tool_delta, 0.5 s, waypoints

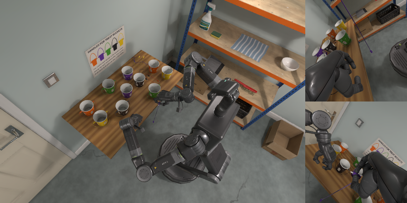R 105 992 590, -29 95 9, -91 -31 27, 0, tips 18 36 106, 19 54 108, 6 45 62, -10 43 56, -22 42 51. L -26 1180 515, 5 100 -2, -45 0 -89, 12, tips 17 -28 106, 17 -66 108, 7 -43 74, -10 -40 66, -21 -39 60. Base. Camera 2143, 6 85 52, 100 -7 0

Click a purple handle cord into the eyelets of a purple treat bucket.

R501498499500500500501t501513494i503486489m500500501r500499501l500500500 L502501499i500499500m500500500r500500499l500500500 B546478500
